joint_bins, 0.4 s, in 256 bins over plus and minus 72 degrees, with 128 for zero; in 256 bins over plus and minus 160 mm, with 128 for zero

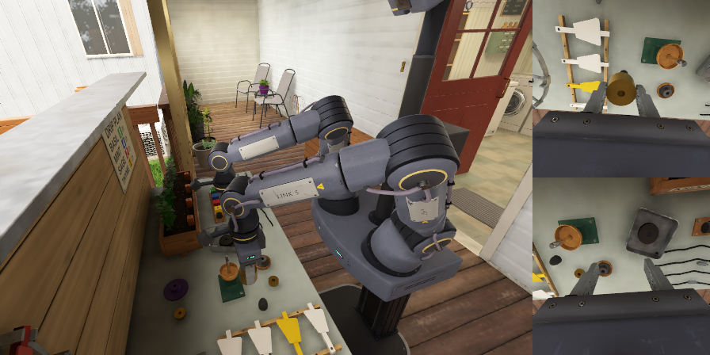R joints -59 64 -76 89 44 71 -18, 499 -102 173, 0 0 -100, -1 -100 0, 71. L joints -3 36 18 90 -33 66 34, 496 123 182, 0 0 -100, -1 -100 0, 45. Torso joints 569. Base. Camera 568 536 690, -26 -83 -50, -95 31 -3

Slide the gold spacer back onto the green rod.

134 115 119 142 121 123 107 164 112 148 128 106 126 134 139 80 129 128 128 128
